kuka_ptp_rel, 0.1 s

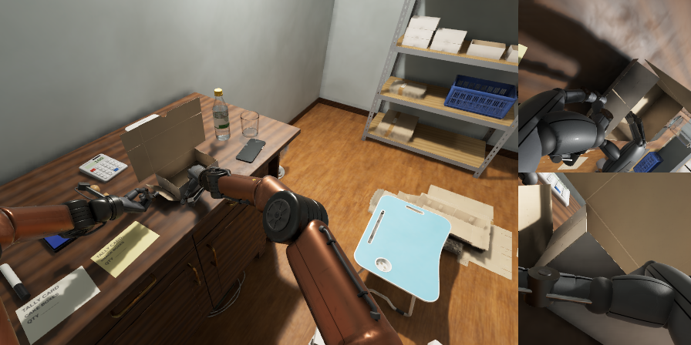R joints -6 83 18 47 -123 5 81, 739 97 8, 37 20 -91, 80 43 42, 50, tips 87 -15 61, 18 46 106, 3 47 105, -11 48 102. L joints 24 50 6 84 73 38 47, 658 205 97, 70 -69 19, -14 14 98, 0, tips 28 -65 79, 26 -93 101, 5 -34 54, -8 -32 50. Torso joints 100. Camera 61 -14 637, 74 -13 -66, -17 -99 0

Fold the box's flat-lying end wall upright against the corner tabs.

R: PTP_REL {A1 0.22, A2 -0.07, A3 0.56, A4 0.25, A5 -0.46, A6 0.29, A7 -0.06}
R: GRIP(50.2)
R: SET_index({index_x 0.0, index_y 0.5, index_z -0.9})
L: PTP_REL {A1 -0.72, A2 0.58, A3 -0.01, A4 -0.94, A5 -0.10, A6 -0.38, A7 0.69}
L: SET_index({index_x -0.6, index_y 1.4, index_z 0.6})
